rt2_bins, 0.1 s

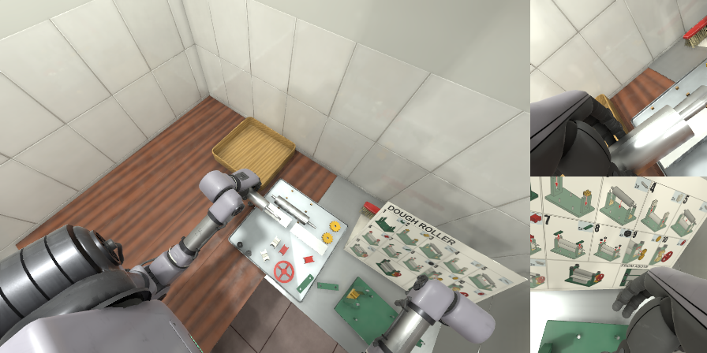R 473 -317 180, -36 20 -91, 79 -46 -41, 52, tips 15 13 124, 23 80 125, 5 80 125, -11 40 66, -27 38 59. L 390 288 218, 0 -1 -100, -100 0 0, 37, tips 15 -16 124, 22 -68 126, 5 -68 126, -12 -43 55, -28 -40 51. Base. Head 43 63. Camera 206 43 939, 33 31 -89, 68 -73 0

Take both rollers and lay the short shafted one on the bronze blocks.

0 128 128 128 128 128 128 117 128 128 128 128 128 128 128 128 128 128 128 128 128 128 128 128 128 128 128 128 128 197 128 128 128 128 128 128 128 128 128 128 128 128 128 128 128 126 141 140 128 128
